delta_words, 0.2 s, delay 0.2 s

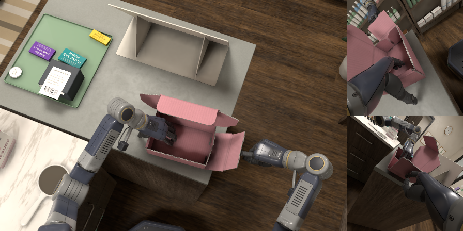R 273 1159 258, -29 95 14, -86 -32 40, 0, tips 32 78 94, 29 114 120, 5 40 64, -10 38 58, -22 38 54. L -60 1191 337, -5 100 4, -98 -6 20, 96, tips 15 12 123, 21 -106 124, 4 -108 125, -12 -106 122, -28 -105 102. Base. Camera 2096, 0 94 34, 100 0 0

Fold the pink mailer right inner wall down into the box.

R left 50 up 50 away 16 tipaway 1 tipleft 3t500500500i501503498m500500500r500500501l501499501 L left 1 down 15 near 2 tipleft 4t500500500i500499500m498497501r500500500l500500500
